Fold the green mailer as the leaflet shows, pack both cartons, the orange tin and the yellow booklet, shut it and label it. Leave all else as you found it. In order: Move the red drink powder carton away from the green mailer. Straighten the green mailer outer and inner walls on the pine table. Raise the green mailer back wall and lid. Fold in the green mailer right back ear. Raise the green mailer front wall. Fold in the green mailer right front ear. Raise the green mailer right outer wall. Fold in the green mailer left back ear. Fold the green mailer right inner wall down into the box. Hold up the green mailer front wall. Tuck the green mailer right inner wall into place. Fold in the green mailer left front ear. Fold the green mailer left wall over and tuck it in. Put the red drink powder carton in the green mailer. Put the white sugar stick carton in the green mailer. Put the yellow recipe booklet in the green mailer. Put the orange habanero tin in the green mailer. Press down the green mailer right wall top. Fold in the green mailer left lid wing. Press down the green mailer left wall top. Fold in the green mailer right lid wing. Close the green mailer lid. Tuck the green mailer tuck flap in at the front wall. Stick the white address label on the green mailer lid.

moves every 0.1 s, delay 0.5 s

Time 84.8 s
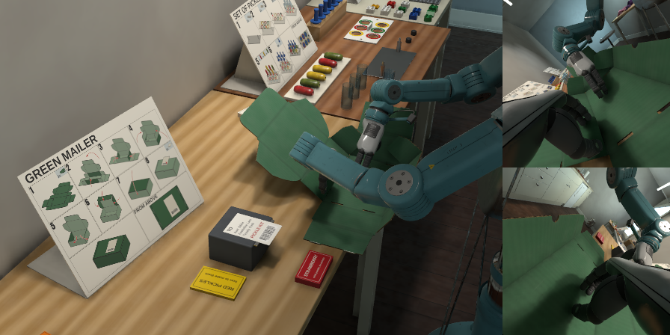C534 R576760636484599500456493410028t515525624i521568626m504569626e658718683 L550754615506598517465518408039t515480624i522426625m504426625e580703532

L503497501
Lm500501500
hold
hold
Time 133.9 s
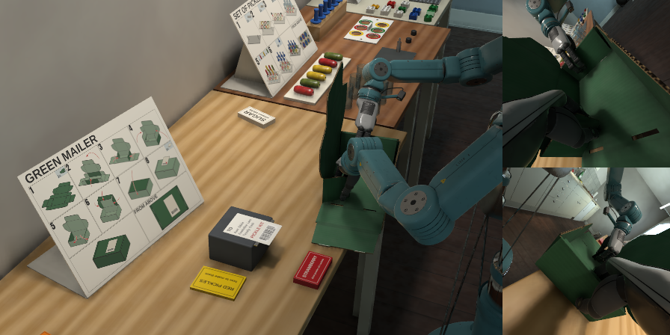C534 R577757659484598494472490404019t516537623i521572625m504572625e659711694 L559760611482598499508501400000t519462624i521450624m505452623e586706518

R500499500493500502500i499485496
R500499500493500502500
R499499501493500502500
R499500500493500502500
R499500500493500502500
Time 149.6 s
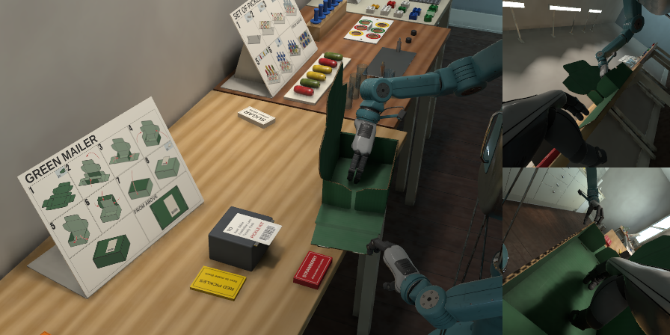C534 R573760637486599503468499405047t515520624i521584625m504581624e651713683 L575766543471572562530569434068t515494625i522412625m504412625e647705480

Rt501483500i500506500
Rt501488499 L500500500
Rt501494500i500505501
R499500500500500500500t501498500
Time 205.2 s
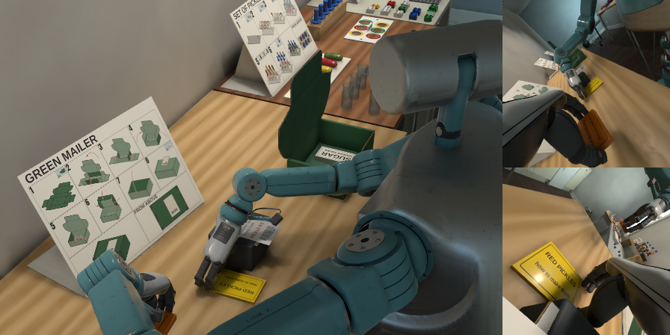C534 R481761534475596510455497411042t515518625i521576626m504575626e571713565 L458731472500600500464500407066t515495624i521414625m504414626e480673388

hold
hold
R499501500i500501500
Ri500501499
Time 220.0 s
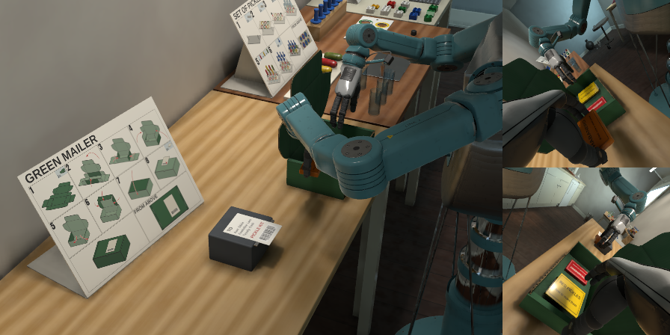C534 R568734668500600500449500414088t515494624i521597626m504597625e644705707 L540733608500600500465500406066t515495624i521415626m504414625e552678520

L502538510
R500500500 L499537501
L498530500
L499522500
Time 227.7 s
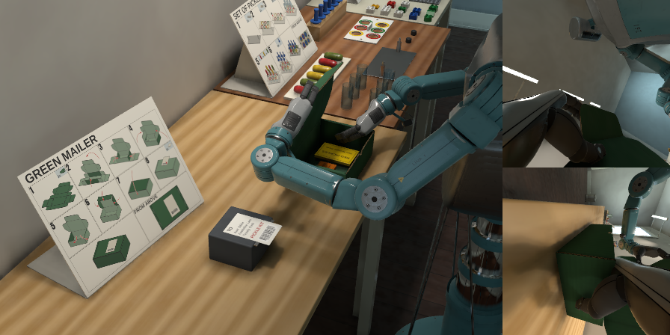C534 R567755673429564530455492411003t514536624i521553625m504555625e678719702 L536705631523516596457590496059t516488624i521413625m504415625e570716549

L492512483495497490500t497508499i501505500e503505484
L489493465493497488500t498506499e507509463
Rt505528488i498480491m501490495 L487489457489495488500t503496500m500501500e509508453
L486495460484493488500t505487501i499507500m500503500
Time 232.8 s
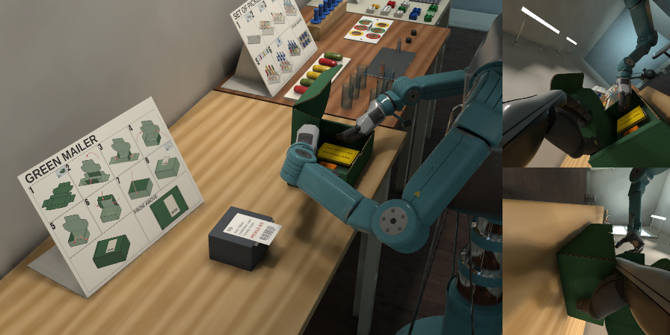C534 R567755673429564530455491411003t512535624i522553625m504555625e678719702 L539731619509577564489564424033t515476624i521425626m504432625e575712517

L484501516i500501500
L491501508
L504502497498500500500m499497501
L518504485497501500500
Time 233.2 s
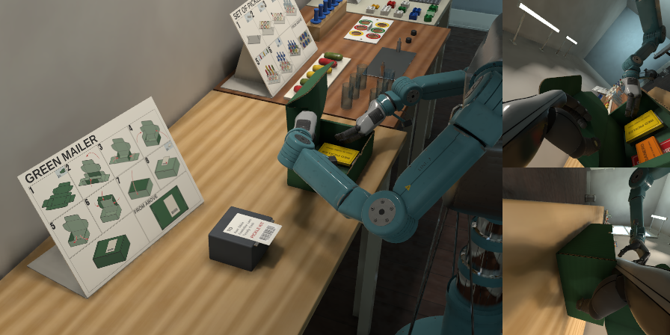C534 R567755673429564530455491411003t512535624i522553625m504555625e678719702 L538728630509576564488565425031t515476624i521428626m504432625e571713526

L528506477496501500500
L532506474495501501500
L533505475495502501500m500501500
L532505475495502500500
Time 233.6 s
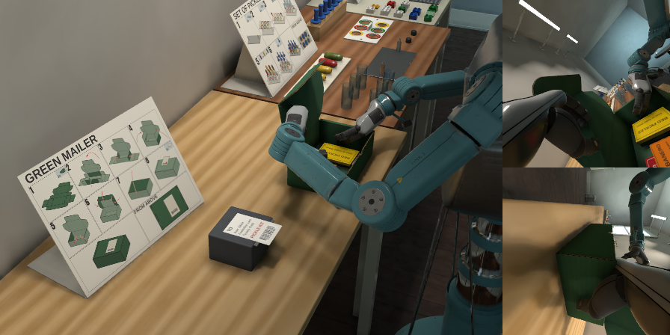C534 R567755673429564530455491411003t512535624i522553625m504555625e678719702 L533728636509577564488564424031t515476624i521430625m504430625e567712533

L524504481496502500500m500502499e508490474
L512503491
hold
hold
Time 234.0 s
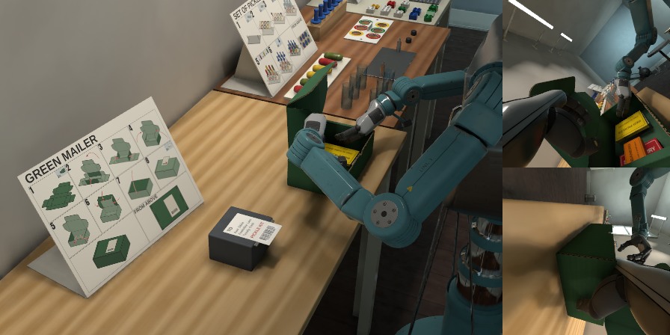C534 R567755673429564530455491411003t512535624i522553625m504555625e678719702 L546730625509581559486559421033t515476624i521430625m504428626e572712521

hold
hold
hold
L498500501
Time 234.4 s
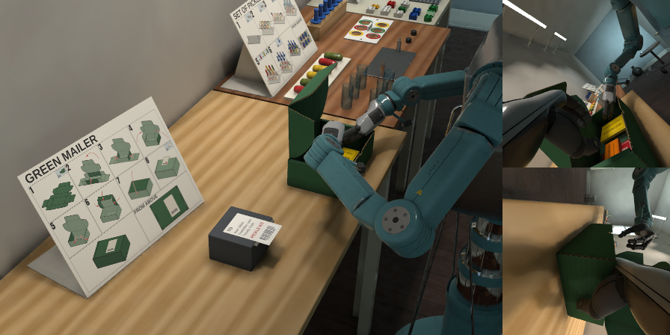C534 R567755673429564530455491411003t512535624i522553625m504555625e678719702 L554731619509583555485556418032t515476624i521430625m504430625e575708510

L497501501
L498501501
hold
hold
L498504500497499511500
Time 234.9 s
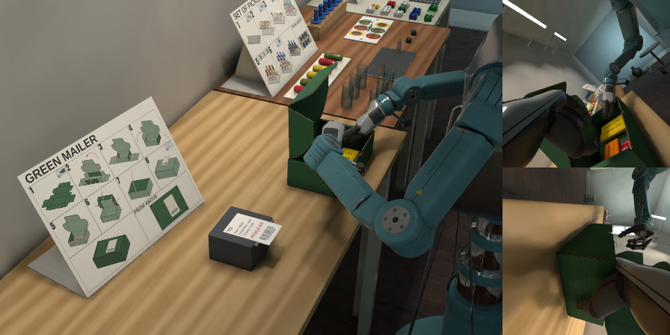C534 R567755673429564530455491411003t512536624i522553625m504555625e678719702 L554731619510583555484556418032t515476624i521430625m504430625e575708510

L498507499495499522500
L498508498494499526500
L497509498494499526500
L497509498494499526500
L498510499494499526500
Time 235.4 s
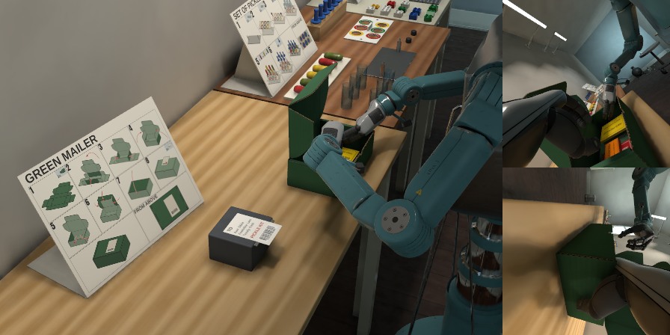C534 R567755673429564530455491411003t512536624i522553625m504555625e678719702 L554731619510583555484556419032t515476624i521430625m504430625e575708511

L497510499495499525500
L495511500495499524500
L494514501495498523500
L492518502495498520500
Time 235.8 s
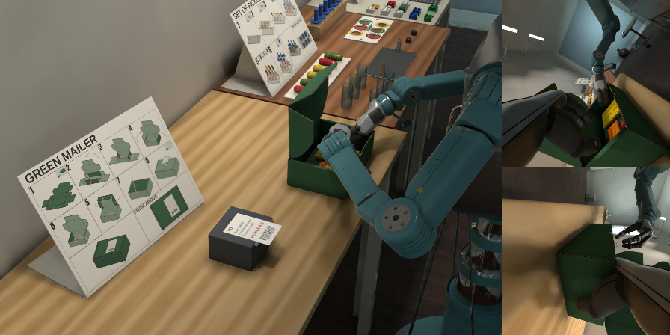C534 R567755673429564530455491411003t512535624i522553625m504555625e678719702 L552734618479585548469541414032t515476624i521430625m504430625e575706507

L488522504496499513500
L485526507498500507500
L484528509
L484526508
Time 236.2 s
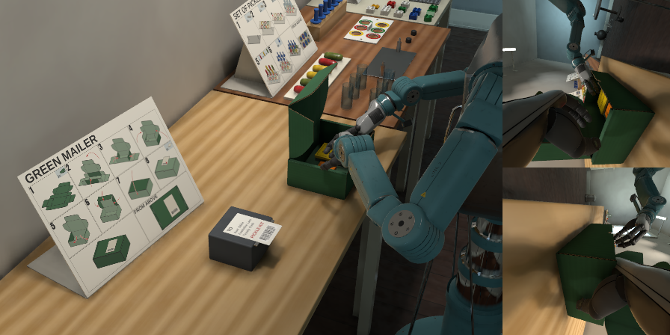C534 R567755673429564530455491411003t512535624i522553625m504555625e678719702 L550738617448575542458521411032t515476624i521430625m504430625e579709507

L490516505
L496506502
hold
hold
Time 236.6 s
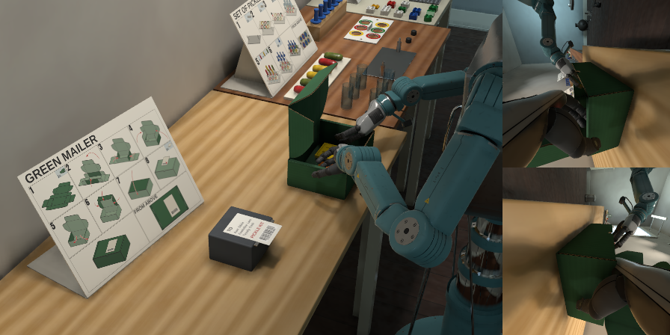C534 R567755673429564530455491411003t512535624i522553625m504555625e678719702 L545747618433564537457507410032t515476624i521430625m504430625e583715510

hold
hold
R501512502t503515495i498490496m500495498 Lt500496500i500505500m500505500
R501509501t499500500i500499500m500499500
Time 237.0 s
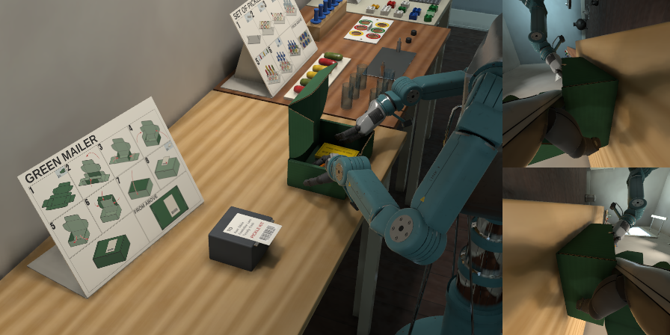C534 R567755673429564530455491411003t512536624i522553625m504555625e678719702 L541754620433564537457507410032t515476624i521430625m504430625e582716514

R501506501501500500500t500499500i500501500m500501500 Lt500496500i500506500m500505500
R501503501t501499500i500501500m500501500 Lt500496500i500506500m500505500
R500500501500500501500t501499499i500502499m500502499 Li500506500m500505500
R502495499t501498499i500502499m500502499 Lt500497500i500506500m500505500
R511478496t502492500i500512500m500510500 Lt500497500i500506500m500505500
R520462494501499501500t502489501i499516500m500512500 Lt500496500i500506500m500505500
R522458499497498498500t502493501i499512500 Lt500496500i500501499m501500500
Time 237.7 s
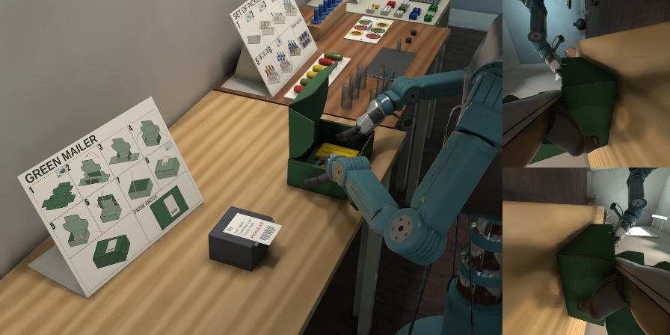C534 R567756672430565530455492411006t511534624i523554626m504556626e678719702 L541754620433564537457507410023t515472624i521435626m504435625e582716513

R518463507492498495500i499504500m501504500e508476523 Lt500496500
R509476519484498491500e502468529 L499505500t500499500i500503499m500501500
R502487530478499488500e497465530 L500508500t501490497i499511497m500506498
R497492538476500486500e495477519 L500510501t502480492i499518493m500509496
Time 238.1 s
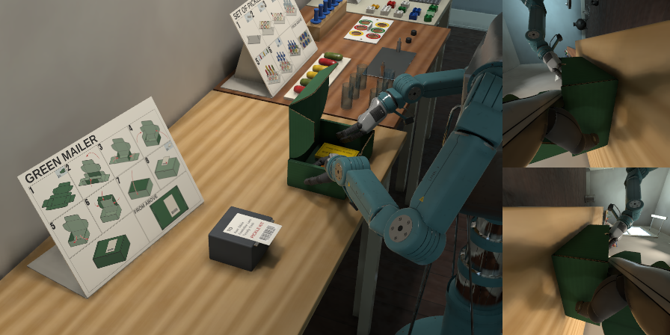C534 R569751672430565529455492411014t513531623i523559625m503560625e680718702 L541754620433564537457507410013t515469624i521442626m504441625e582716513

R496492539475499486500e492491508 L500512500t504473487i498521490m501510495
R497492537474499486500e488498503 L500512499i498519491
R497492537474499486500 Lt504473488
R497493537474499486500
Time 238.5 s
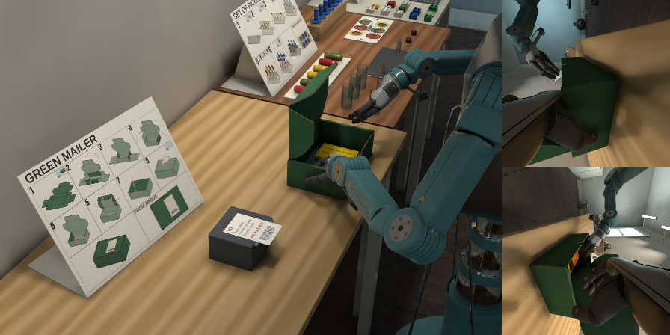C534 R576737674434572519457484411031t514523624i521570625m504570625e684709712 L540754620433564537457507410009t515466624i521443625m504441625e582716514

R497494535475499487500
R497496522484500491500
R498499508494500496500
hold
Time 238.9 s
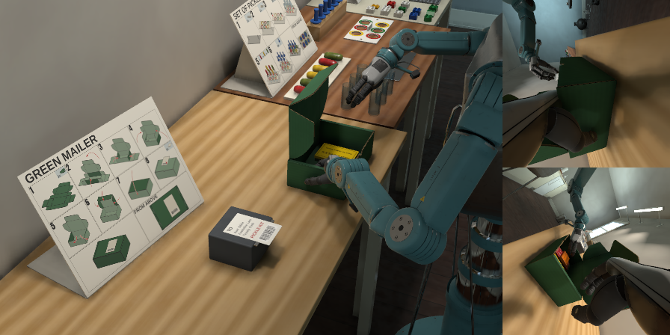C534 R576734689450586490452463421031t515523624i521570625m504570625e680702717 L540755621433564538457508410004t514465623i523447625m505445624e582716514

hold
hold
hold
hold
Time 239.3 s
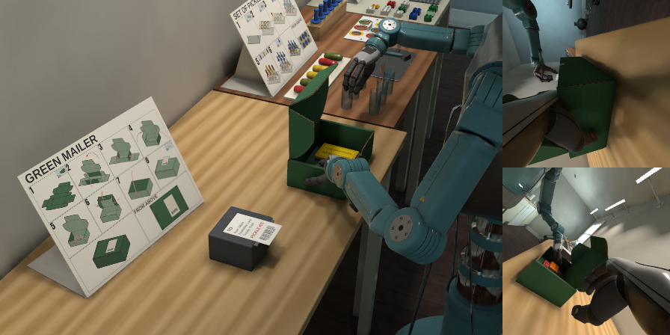C534 R576731701465585460446447435031t515523624i521570625m504570625e671703717 L540755621433564538457508410004t514465623i523447625m505445624e582716514

R498501501
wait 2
R499501500
hold
L500513498
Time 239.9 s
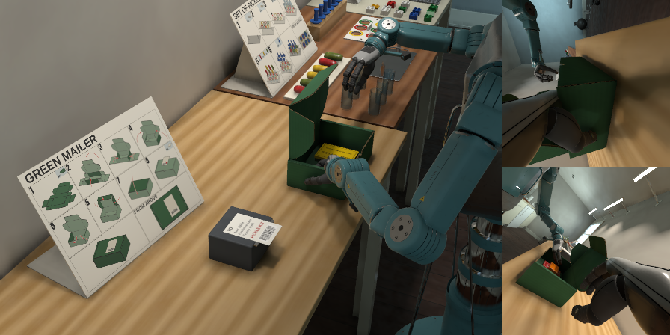C534 R576731701466585460445447435031t515523624i521570625m504570625e670703717 L540755621433564538457508410004t514465623i523447625m505445624e582716514

L500515498
L500516498
hold
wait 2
R479502508496502503500
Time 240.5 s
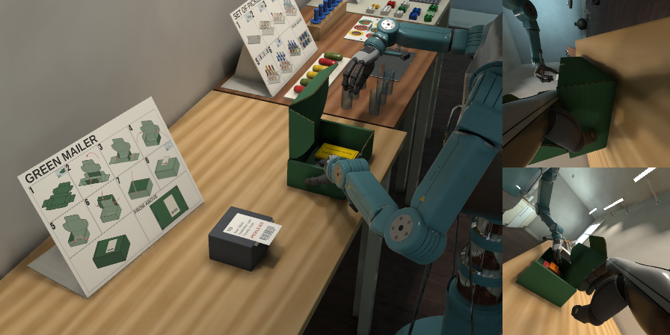C534 R576731701466585460445447435031t515523624i521570625m504570625e670703717 L540755621433564538457508410004t514465623i523447625m505445624e582716514

R460503514493504506500
R456504509493504506500
R464505499495503505500
R479505487497502503500
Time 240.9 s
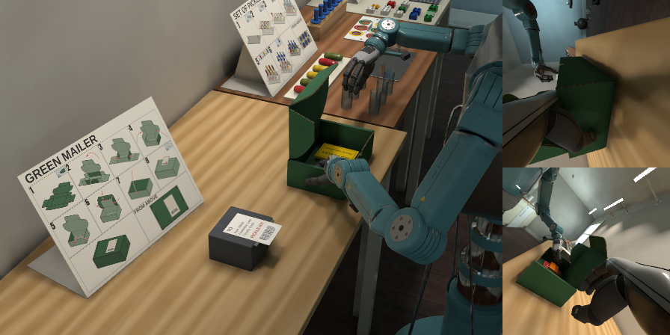C534 R576731701465585460445447435031t515523624i521570625m504570625e670703717 L541755621433564538457508410004t513465623i523447625m505445624e582716514

R493504478
R507504478e520508500
R516503481e527506502
R520502481i500501500
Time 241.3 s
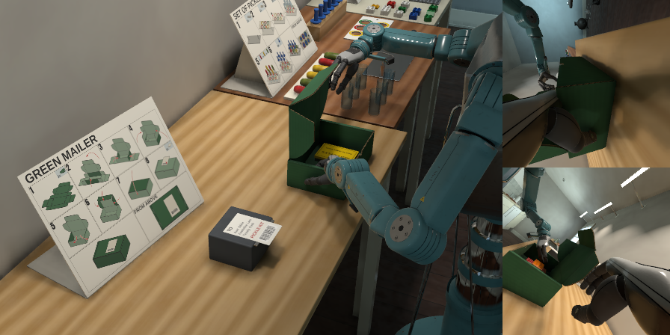C534 R562732705458578454447438443031t515523624i521570625m504570625e657705713 L541755621433564538457508410004t513465623i523447625m505445624e582716514

R519502480
R514502477
R508501474i500503501
R501498473 L500515498
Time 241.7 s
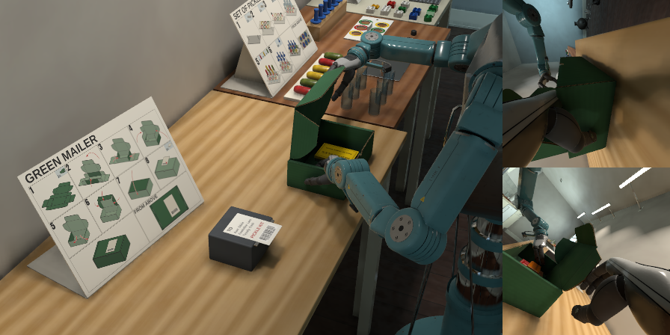C534 R561733696456577454447436445031t515523624i521569625m504570625e657708710 L541755621433564538457508410004t513465623i523447625m505445624e582716514

R496494473
R492491475
R488490478i501504500
R482491481e485499500
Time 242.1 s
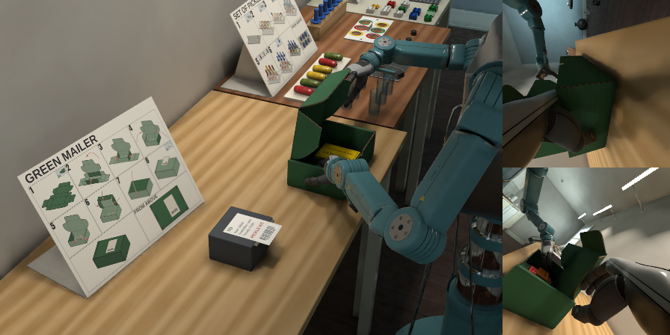C534 R568734687456577454447436445030t515523624i521568625m504570625e668711710 L541755621433564538457508410004t513464623i523447625m505445624e582716514

R477492484i500499500m500504501
R474495488
R472497491m500505501
R471500496
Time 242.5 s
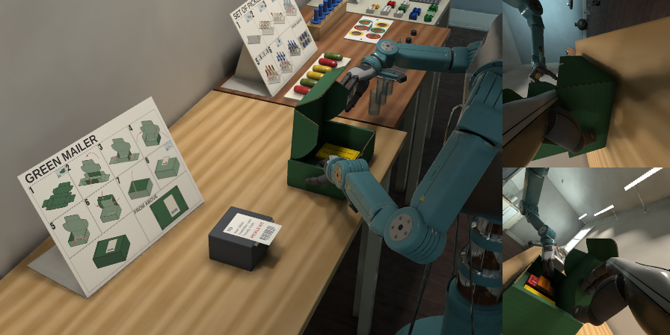C534 R567731677456577454447436445030t515523624i521570626m504567625e669712709 L541755621433564538456508410004t513465623i523447625m505445624e582716514

R473501501m499504501
R482501503
R496501501m499502501
R518505497500502501500
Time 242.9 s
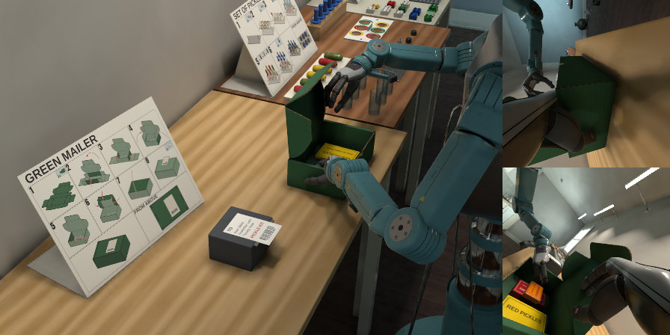C534 R558728670456576453447436445031t515523624i521570626m504568625e661712708 L541755621433564538457508410004t513465623i523447625m505445624e582716514

R538508492499502501500
R548509489498502501500e552505507
R548508487498502501500
R546508482499503501500m500499500
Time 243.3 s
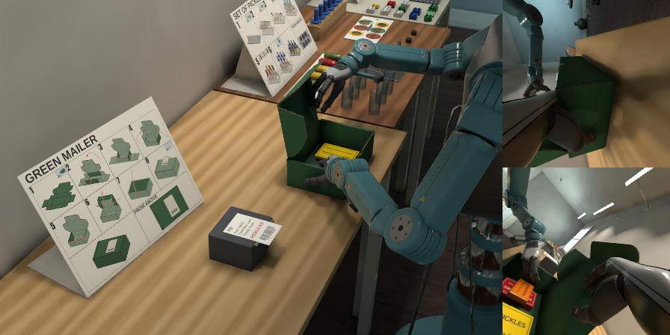C534 R549728670456576453447436445032t515523624i521570626m504571625e651712705 L540755621433564538457508410004t513465623i523447625m505445624e582716514

R544507476499503500500m501498500
R541506471499504500500m501498499
R535505469500505500500
R521503479500503500500
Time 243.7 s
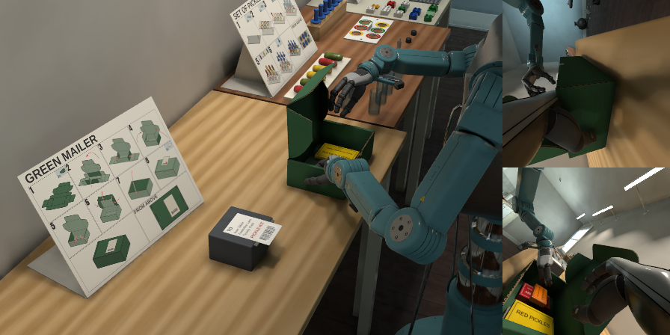C534 R565731666453575454447434447033t515523624i521570626m503572626e666714707 L540755621433564538457508410004t513465623i523447625m505445624e582716514

hold
R499501500
hold
hold
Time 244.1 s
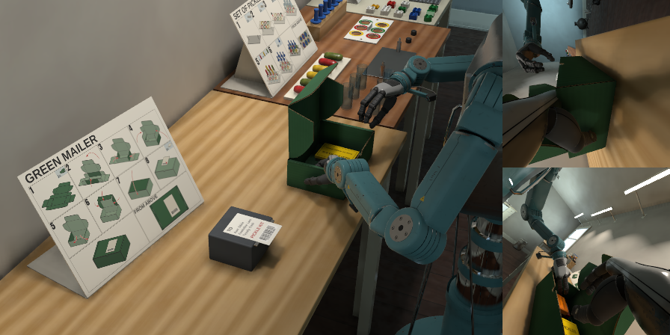C534 R584733656449574456444433451032t515523624i521570626m504570625e687713707 L540755621433564538457508410004t513465623i523447625m505445624e582716514

hold
Rt501505500i500494500m500496500 L500511498t503486495i498509496m500504498
L500507499499500500500t500499500i500501500m500501500
R499500500i500494499m500496500 L499503500500500500500t500501500i500499500m500499500
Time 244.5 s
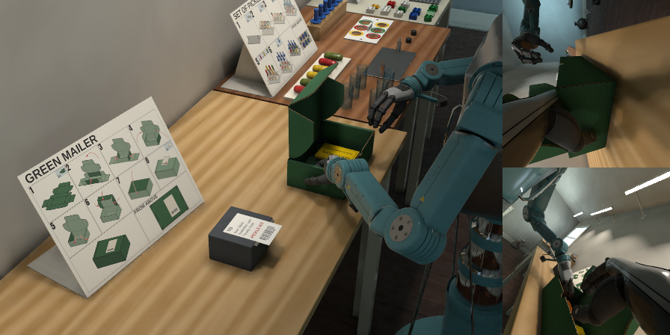C534 R588733652449574457443433452031t515523624i521570626m504570625e692711707 L540755621433564538457508410004t513464623i523447625m505445624e582716514

R500500499t500504500m500496500 L500497499t500501500i500499500m500498500
R502501493500501500500t500499500i500499500m500501500 L508481494t501502500i500498500m500498500
R505502486t500507498i500495499m500499499 L516464488500501500500t500502500i500498500m500498500
R506501483500501500500t500501500i500499500m500498500e501499500 L514464483500502493500t501506500i500491499m500494500e495481479
R505502483500502500500t500505499i500498499m500498500e501501498 L505473482500502486500t501503500i500490499
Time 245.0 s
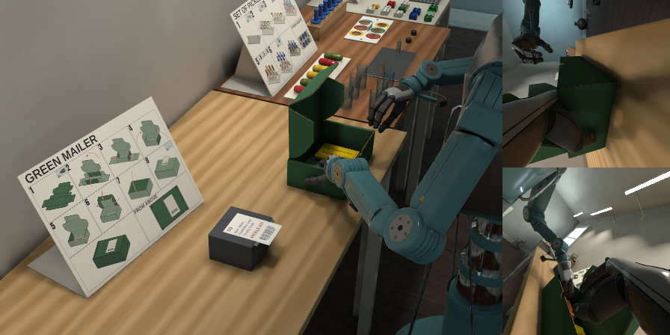C534 R587733652449574457443433452023t515528624i521565626m504567625e692711707 L541755621434565537457508410006t512466624i523446625m505444625e582716514

R503504483500502500500t501514496i500492498m500495499 L497482484500502483500t502502501i499492499m499495501
R502506483t500499500i500501500m499500500 L494487485500502481500i498497500
R500507484500501500500t500505499i500497500m500498500 L493489486500502481500i498501500
R498509485500501499500t499492503i500505502m500501501 L492489487500502481500i499502501
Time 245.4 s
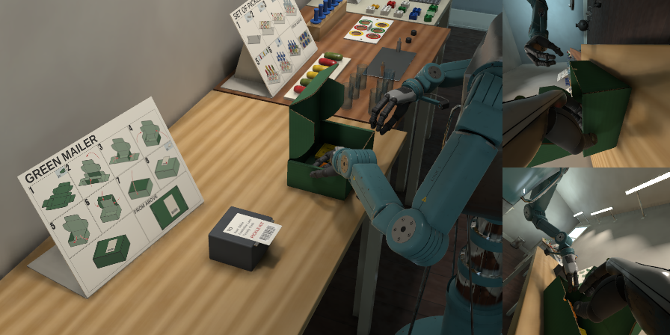C534 R589734648448574457443433453016t515532623i521561625m504565625e692712707 L545745617435566538456509410012t513468624i523442626m505441625e582714510

R496510487500501499500 L491489487500502481500
R494511488i500504501 L490489488500502481500
R493512488501501500500 L488489490501502482500i500501500
R493512489501501499500 L485488494501502482500
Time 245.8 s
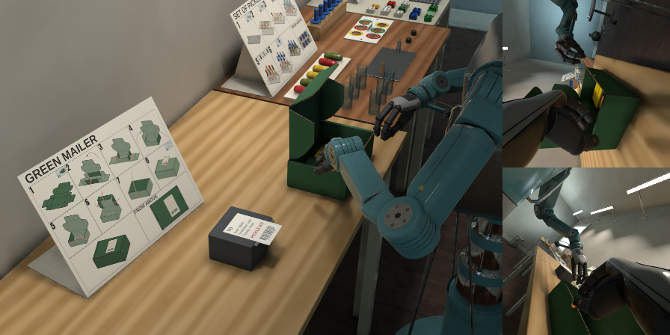C534 R590736641447574458442433454008t516537622i521558624m504562624e693714704 L545738610455580539458519412022t515471624i522433625m504435626e575702503

R493512489 L476485501501503483500
R493512490 L467483509501503484500
R493512490500501500500 L460482517501503487500
R493512490501501499500 L458483523501503491500
